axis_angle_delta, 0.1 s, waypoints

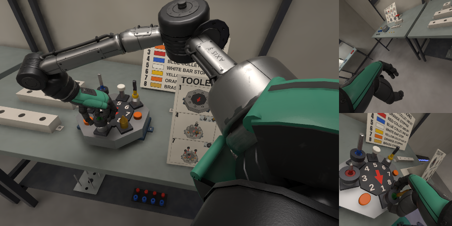R 494 -248 122, 0 1 -100, -34 -94 -1, 38, tips 16 18 125, 24 72 126, 6 70 126, -10 43 56, -22 42 51. L 455 406 291, -1 1 -100, -100 -1 1, 43, tips 15 -17 125, 24 -76 125, 6 -76 125, -10 -41 66, -22 -39 59. Base. Head -51 38. Camera 97 -67 510, 43 -61 -66, -78 -63 8

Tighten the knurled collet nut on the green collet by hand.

right position: 0.3 0.1 0.0; rotation: 0.00 0.00 1.00 34.1; gripper: 4.4; thumb: 0.0 -0.3 0.0; index: 0.0 0.3 0.0; middle: 0.0 0.4 -0.1; ring: 0.0 0.0 0.0; little: 0.1 0.0 0.0
left position: 0.0 0.0 0.0; rotation: -0.96 -0.26 -0.04 0.8; gripper: 4.4; thumb: 0.0 0.1 0.0; middle: 0.0 0.0 0.0; ring: 0.0 0.0 0.0; little: 0.1 0.0 0.0
base: -0.1 0.0 0.0
